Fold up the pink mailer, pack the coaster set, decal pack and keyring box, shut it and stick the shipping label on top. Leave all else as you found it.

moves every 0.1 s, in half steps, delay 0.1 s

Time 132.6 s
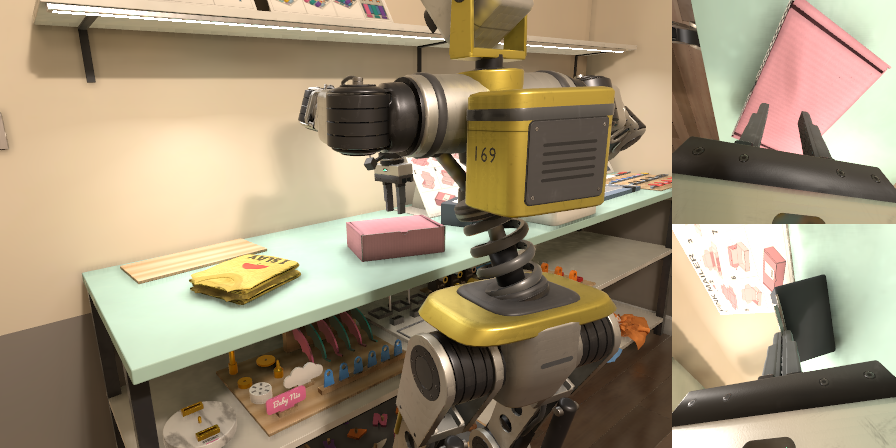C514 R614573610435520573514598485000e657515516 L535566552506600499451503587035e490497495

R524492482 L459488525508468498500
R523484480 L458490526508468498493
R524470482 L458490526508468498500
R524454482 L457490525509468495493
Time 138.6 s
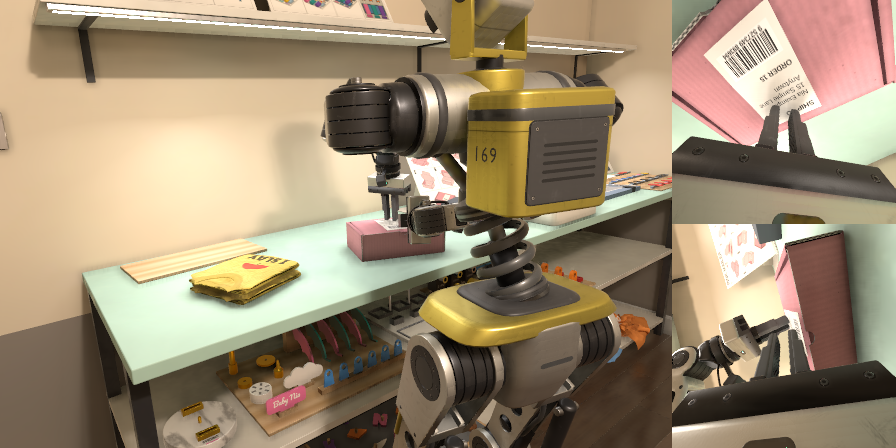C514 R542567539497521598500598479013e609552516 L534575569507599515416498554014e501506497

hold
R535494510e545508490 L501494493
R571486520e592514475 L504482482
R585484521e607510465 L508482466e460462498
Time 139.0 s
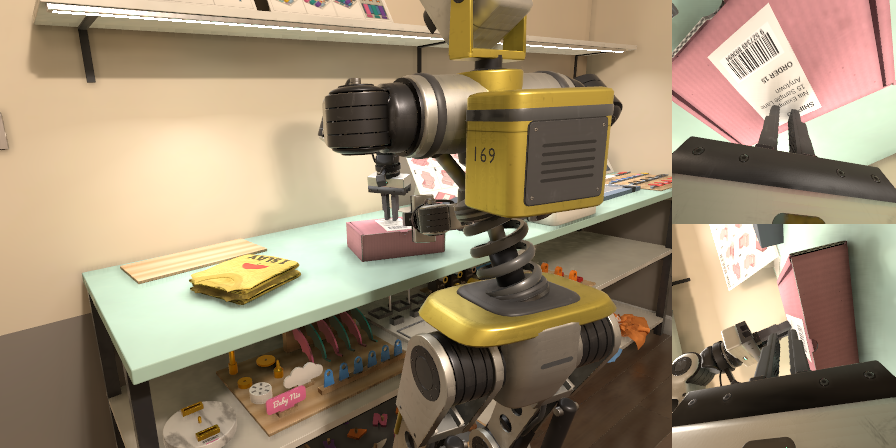C514 R547567540497521598501598479013e613553515 L534574568507599515416498554014e500505497

R583482520502500499510e604504460 L512496452
R582484523e599496460 L505514465
R582484527500500500517e595474473 L501524486
R581484530 L501518497
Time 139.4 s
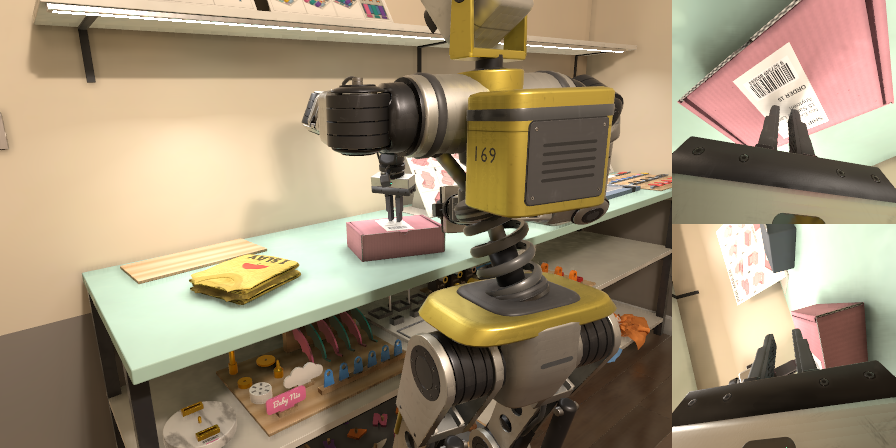C514 R566563545497521598501598479037e636554507 L536574560507599515416498553014e492499496

R580486531501500502520 L502504499
R579488533 L504494491
R573488532 L505482481
R545492518 L508482466
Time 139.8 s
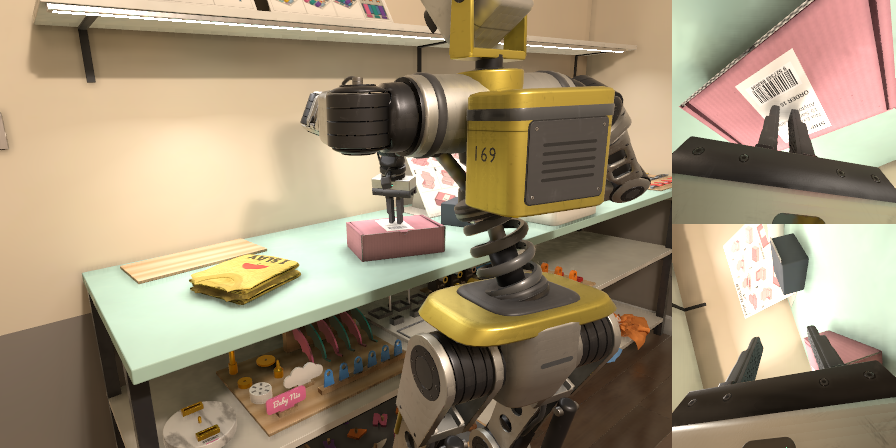C514 R583559553496521598500598479060e655541503 L536574559507599515416498554014e491499496

R513496506 L510496453
L506516467
L502524487
R500502500 L501518497
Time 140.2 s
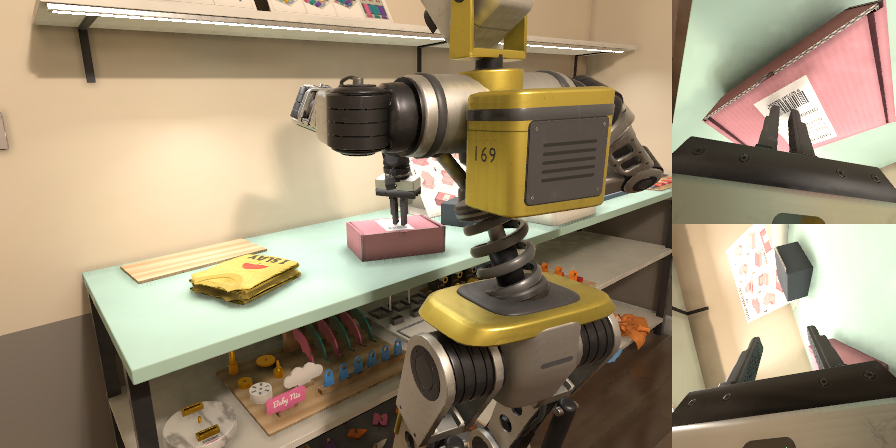C514 R587559554496521598500598479060e660536502 L538575551507599515416498554014e486496495

L499500498500500500510
L493466495e491472496
L483430491500500500518e478450490
L457426476e448450477
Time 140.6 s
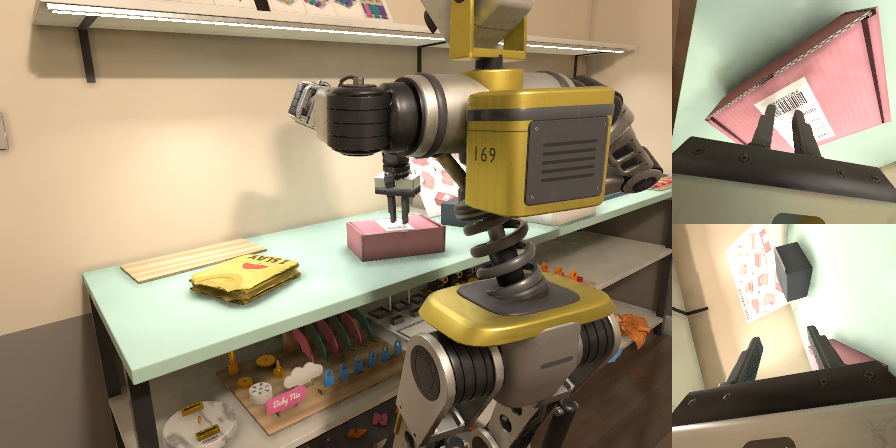C514 R587559554496521598500598479060e660536502 L537570550507599515415498553038e485494494

L431446459498500501519e424456463
L417456455e419460454
L415458452500500500519e419464447
L415458452e423470442
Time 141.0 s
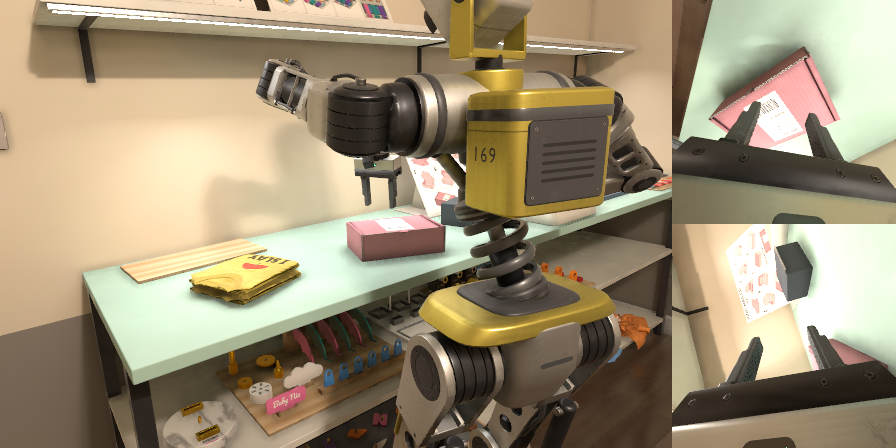C514 R587559554496521598500598479060e660536502 L522558542507599515415497553076e471484487

L421460455e432476442
L452476472e460488463
Le489496488
L498502501
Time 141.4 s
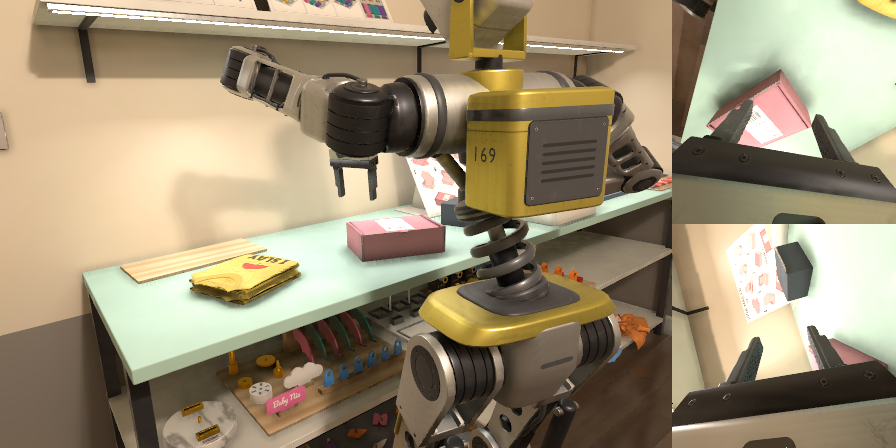C514 R587559554496521598500598479060e660536502 L508551534507599516416497553080e457479475

hold
L499500498
hold
hold
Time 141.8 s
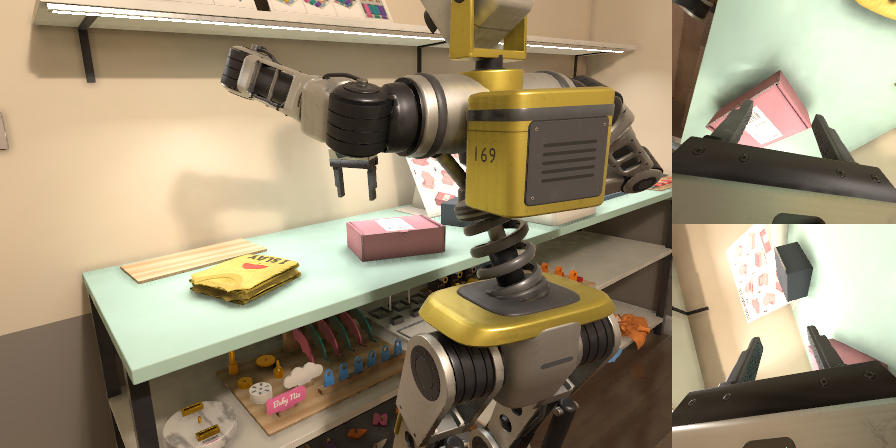C514 R587559554496521598500598479060e660536502 L508551534507599515416497553080e457479475

hold
hold
hold
hold
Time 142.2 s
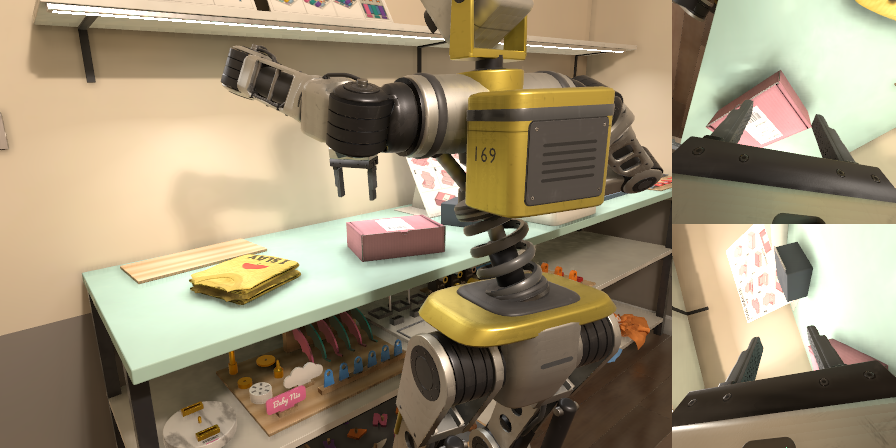C514 R587559554496521598500598479060e660536502 L508551534507599515416497553080e457479475

hold
hold
hold
